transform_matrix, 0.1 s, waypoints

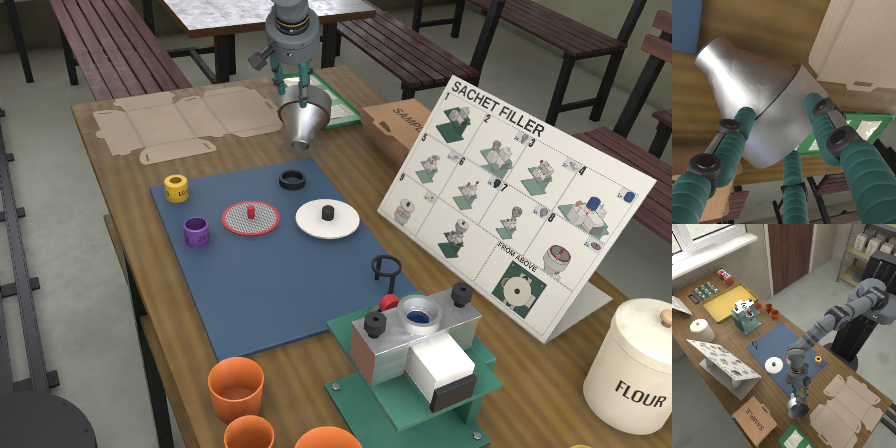R 779 46 141, 28 37 -89, -80 59 -1, 50. Base. Camera 175 -1012 710, 45 66 -60, 85 -53 7
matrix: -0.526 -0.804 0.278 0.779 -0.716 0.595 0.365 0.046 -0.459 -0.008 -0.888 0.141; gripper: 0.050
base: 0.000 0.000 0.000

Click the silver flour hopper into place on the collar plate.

matrix: -0.451 -0.864 0.226 0.762 -0.769 0.504 0.394 0.044 -0.454 0.004 -0.891 0.139; gripper: 0.039
